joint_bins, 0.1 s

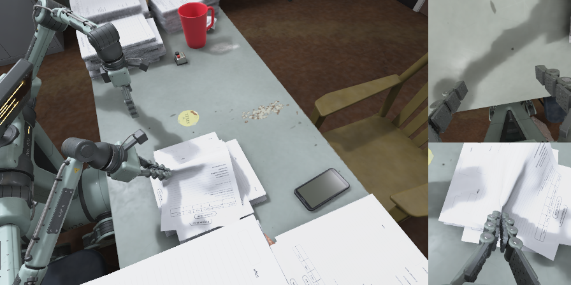R joints -44 108 80 119 94 -89 46, 513 -310 81, 57 0 -82, 0 -100 0, 2. L joints 134 13 -102 81 132 -97 66, 480 -23 99, 0 0 -100, 0 -100 0, 116. Torso joints 54. Camera 545 -694 712, 17 55 -81, 93 -36 -4

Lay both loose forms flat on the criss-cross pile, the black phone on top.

127 126 125 132 125 130 129 44 128 128 128 128 128 128 128 255 128
